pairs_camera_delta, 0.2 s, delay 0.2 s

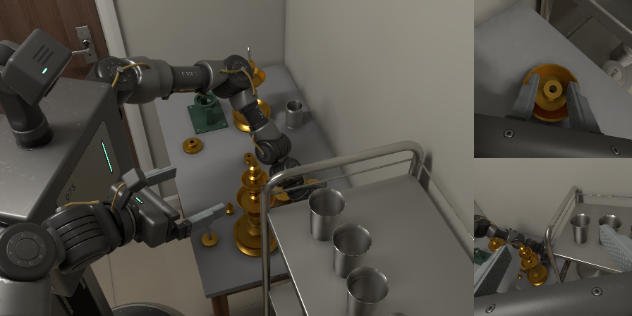R -71 54 873, 70 -26 66, 69 48 -54, 110. L 258 208 1584, 58 80 18, -66 58 -48, 34. Base. Camera 2112, -5 -67 -74

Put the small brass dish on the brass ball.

R: position x=+0 y=+0 z=+0 | L: position x=+0 y=+2 z=+1 grip=-34 | base forward=+0 left=+0 turn_left=+0.0
